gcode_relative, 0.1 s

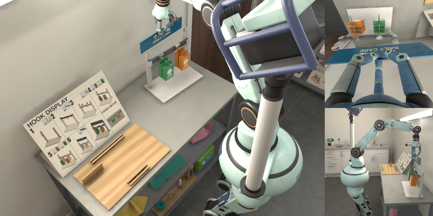R 538 -287 366, 7 -2 -100, 81 59 4, 1, tips 0 -4 145, 8 4 144, -11 6 145. Base. Camera -49 792 1264, 32 -56 -77, -89 -46 -3

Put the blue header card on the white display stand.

G91 G1 X0.5 Y-17.6 Z-5.5 A0.0 B0.0 C0.0 S0.0
